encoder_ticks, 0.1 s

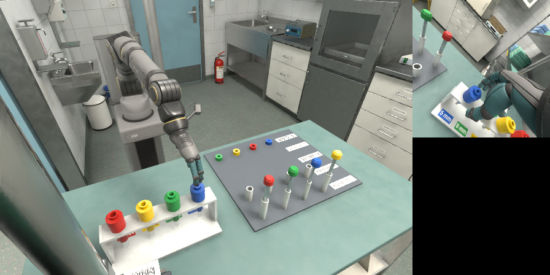R joints 6 37 19 70 -20 38 18, 654 69 183, 0 5 -100, 100 -1 0, 54, tips 13 7 104, 18 71 106, 3 76 106. Torso joints 572. Base. Camera 1063 -58 595, -76 31 -58, 40 92 -3
2121,2473,2262,2846,1817,2477,2256,54,13,7,104,18,71,106,3,76,106,572,0,0,2048

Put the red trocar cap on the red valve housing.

2113,2428,2286,2874,1825,2495,2233,53,13,7,104,18,72,106,3,72,105,572,0,0,2048
